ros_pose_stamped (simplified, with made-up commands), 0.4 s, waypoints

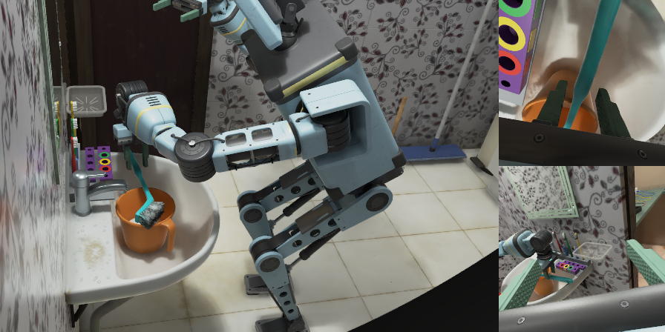R 413 -411 328, 75 66 -7, 66 -75 -2, 110. L 537 14 38, -5 25 -97, -97 -25 -1, 38. Base. Camera 608 1328 1027, -24 -77 -59, -97 21 12
right_pose: {position: {x: 0.4128, y: -0.4106, z: 0.3277}, orientation: {x: -0.687, y: -0.252, z: -0.636, w: 0.247}}
right_gripper: {position: 0.1100}
left_pose: {position: {x: 0.5369, y: 0.0138, z: 0.0381}, orientation: {x: -0.785, y: 0.606, z: 0.099, w: 0.085}}
left_gripper: {position: 0.0381}
base: {forward: 0.0000, left: 0.0000, turn_left: 0.000}

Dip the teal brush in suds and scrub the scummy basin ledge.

right_pose: {position: {x: 0.4129, y: -0.4098, z: 0.3281}, orientation: {x: -0.687, y: -0.252, z: -0.636, w: 0.247}}
left_pose: {position: {x: 0.5367, y: 0.0092, z: -0.0021}, orientation: {x: -0.786, y: 0.605, z: 0.098, w: 0.083}}
base: {forward: 0.0000, left: 0.0001, turn_left: 0.000}
